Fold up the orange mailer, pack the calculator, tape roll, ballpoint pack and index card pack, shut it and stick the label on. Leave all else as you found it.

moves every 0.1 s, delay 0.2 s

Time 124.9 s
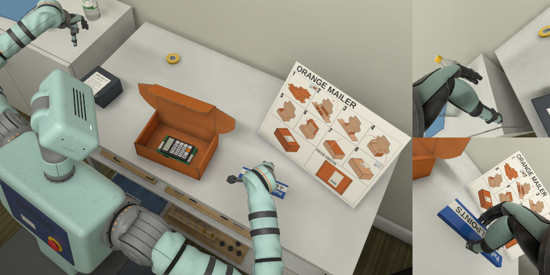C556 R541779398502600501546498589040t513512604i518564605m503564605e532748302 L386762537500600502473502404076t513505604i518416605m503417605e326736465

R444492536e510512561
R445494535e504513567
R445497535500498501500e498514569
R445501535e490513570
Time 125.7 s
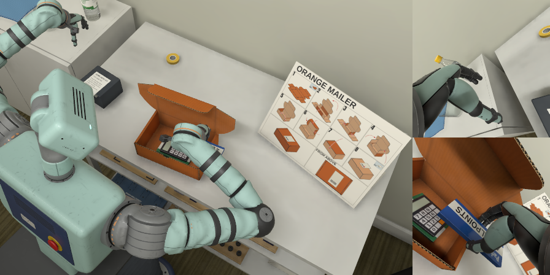C556 R490778432501600501543499590040t513512604i518564605m503564605e531757362 L386762537500600502473502404076t513505604i518416605m503417605e326736465

R469530520
R486536509
R497535501
R501530498
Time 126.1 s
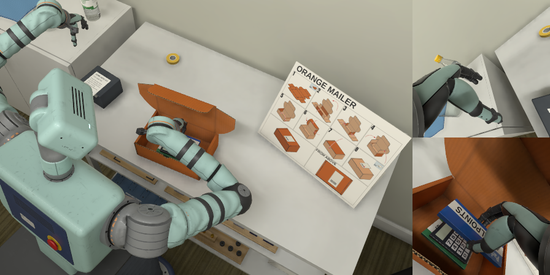C556 R476789442501600501543499590040t513512604i518564605m503564605e522764373 L386762537500600502473502404076t513505604i518416605m503417605e326736465

R502522498
R501514499t500513499i499492499m500495499
Rt500504500i500497500m500498500
Rt500499500i500501500m500501500
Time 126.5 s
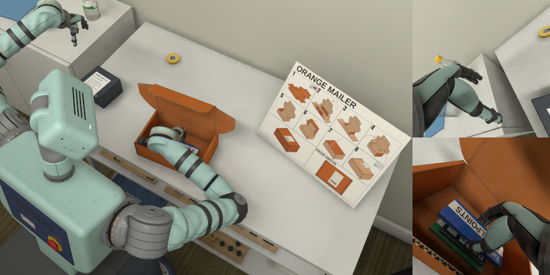C556 R476802443501600502543498590040t513512604i518564605m503564606e519771369 L386762537500600502473502404076t513505604i518416605m503417605e326736465

Rt500499500
Rt500499500i500502500m500502500
Rt500498500i500502500m500503500
Rt500495500i500507500m500507500
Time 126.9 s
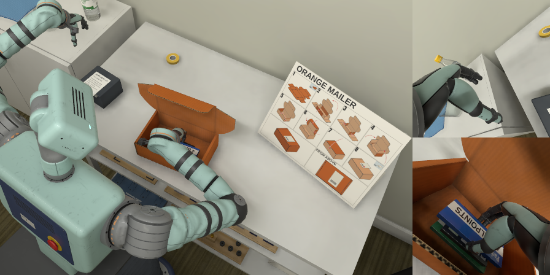C556 R476802442501600502543498590043t513509605i518565605m503566606e519771369 L386762537500600502473502404076t513505604i518416605m503417605e326736465

Rt500494500i500508500m500508500
Rt500496500
hold
hold
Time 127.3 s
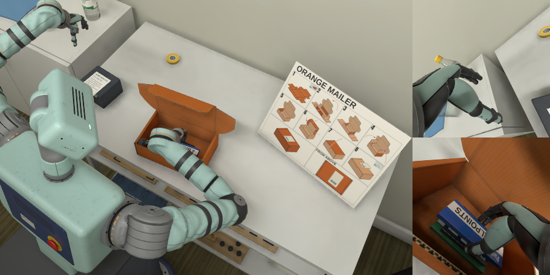C556 R476802442501600502543498590055t512505605i518572605m503573606e519771369 L386762537500600502473502404076t513505604i518416605m503417605e326736465

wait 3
R500498498
hold
hold
R500476497
R502454494500497500500t500503500i500497500m500497500
R515452482500485500500t500508500i500495500m500492500
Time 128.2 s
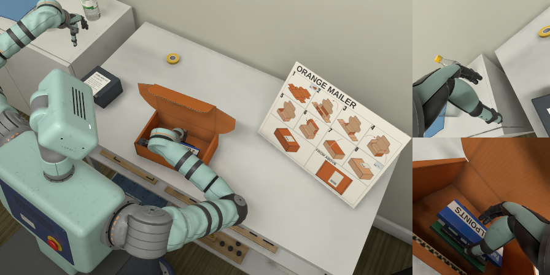C556 R476801442500600501543498590058t512504605i518574605m503574606e519771369 L386762537500600502473502404076t513505604i518416605m503417605e326736465

R530461469499471500500t500511500i500495500m500490500
R543472458499462500500t500504500i500495500m500495500
R549480453500457500500t500504500i500495500m500496500
R545484458500460500500t500499500i500498500m500499499e519476426 L500498498
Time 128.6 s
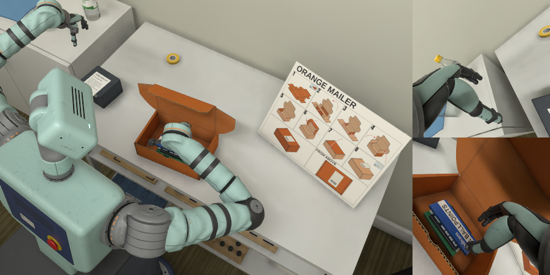C556 R485783433500600501514499599044t513511605i518569605m503567606e529761362 L386762537500600502473502404076t513505604i518416605m503417605e326736465

R537486466500467501500t500504499i500498500m500497499e508480447
R521491481500481501500t500501500i500498500m500499500
R507496494500493500500t500503500m500499500
Rt501509499i500493499m500497499
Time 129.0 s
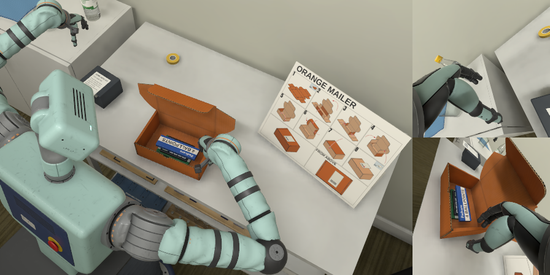C556 R503776416499600502460498592038t513514604i518566605m503564605e539750328 L386762537500600502473502404076t513505604i518416605m503417605e326736465

Rt500503500i500498500m500499500
Rt500499500i500501500m500501500 B500500499
Ri500503501m500502501 B500501492
B499504480
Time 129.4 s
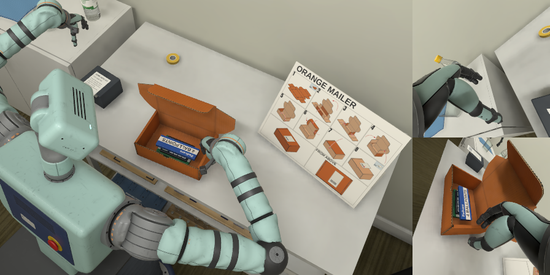C556 R503776416500600501458499591032t513518604i518562605m503563605e539750328 L386762537500600502473502404076t513505604i518416605m503417605e326736465

B498506466
B497508452
B496510442
B496511434
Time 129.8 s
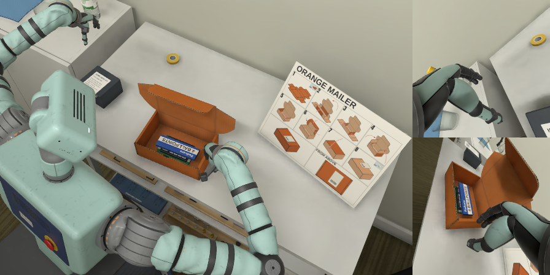C556 R506776409500600501466499594037t513515604i518564606m503564606e536750321 L399762538500600502465502406076t513505604i518416605m503417605e331736470

B496512430
B496513429
B496512431
B496511436
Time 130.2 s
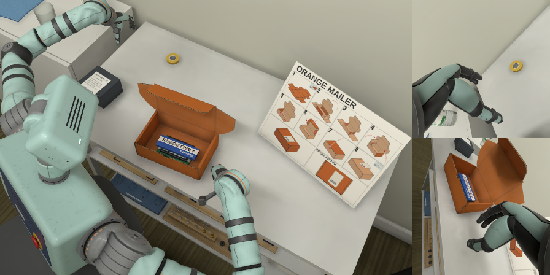C556 R510776389500600501485499599037t513515604i518564606m503564606e522750298 L432762538500600502447502415076t513505604i518416605m503417605e351736484

B496510444
B497508455
B498505468
B499502483
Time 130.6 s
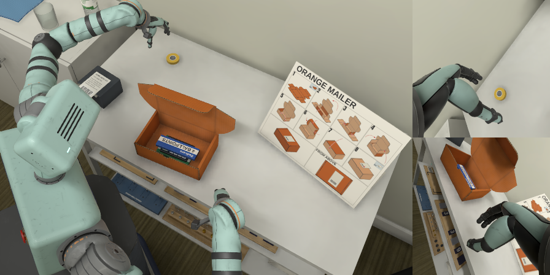C556 R510776371500600501504499600037t513515604i518564606m503564606e505750278 L461762531501600502432502426076t513505604i518416605m503417605e372736494

hold
hold
hold
hold
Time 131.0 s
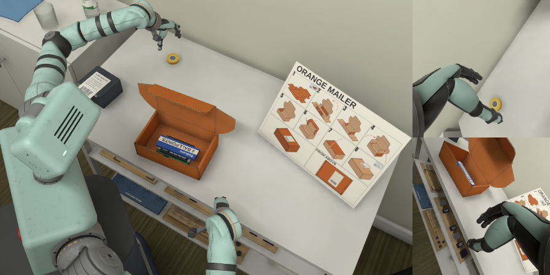C556 R510776366500600501509499600037t513515604i518564606m503564606e498750272 L468762529501600502429502430076t513505604i518416605m503417605e380736496

R498496486 L498499514500496500500
R496495473 L498502529500491500500
R496498468 L498518534500489500500
R497502470 L498537536501488500500
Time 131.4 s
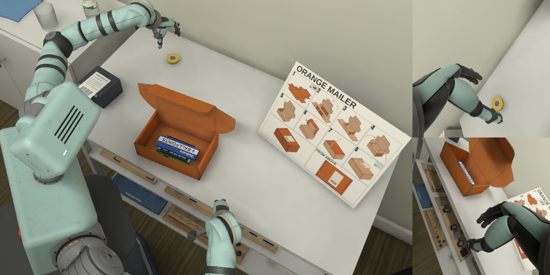C556 R510776362501600501509499600037t513515604i518564606m503564606e497748270 L468762533501600501432501427076t513505604i518416605m503417605e381736496

R497502482 L498548534501487499500
L498551529501486499500
L498549522501488500500
L499542514501490500500
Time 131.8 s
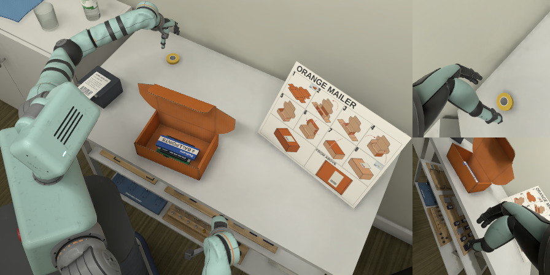C556 R509776353501600502508498600037t513515604i518564606m503564606e489743259 L467779548501600500447501415076t513505604i518416605m503417605e387744495

L499524507
L499506501502498500500
hold
hold
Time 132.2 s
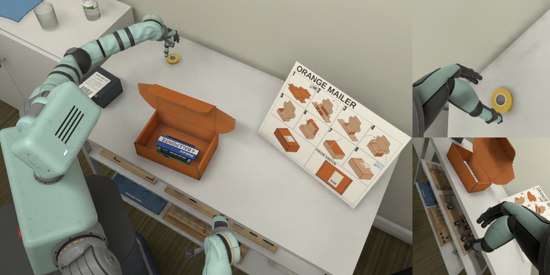C556 R509776353500600501508499600037t513515604i518564606m503564606e489743259 L467794554501600501458501409076t513505604i518416605m503417605e392751493

L500515500
R500499499 L500529501
L500527501
L500519500t500495500i500503500m500503500
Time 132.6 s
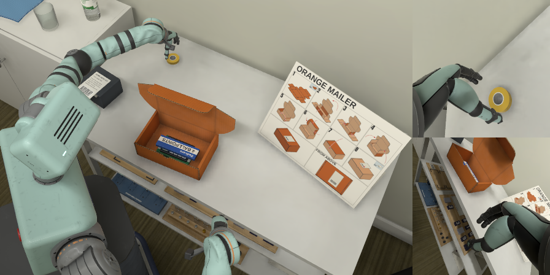C556 R509776353500600501508499600037t513515604i518564606m503564606e489743259 L467799554501600502458502409076t513505604i518416605m503417605e393753493

L499513498t500490500i500508500m500509500
L499509498t500486500i500511500m500513500
L499505499t500487500i500511500m500513500
Lt500493500i500511500m500511500
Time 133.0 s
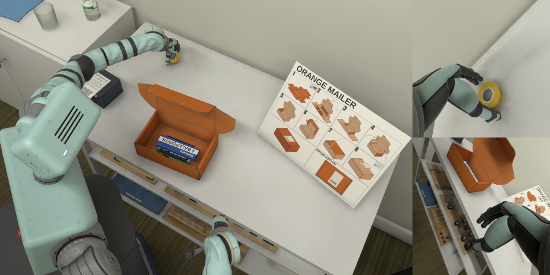C556 R509776353500600501508499600037t513515604i518564606m503564606e489743259 L467807555500600502458502409065t513499604i518422606m503422605e395757491

Lt500494500i500504500m500505500
Li500501500m501500500
Lt500487499i500503500m501500500
Lt500481498i500508499m500503499
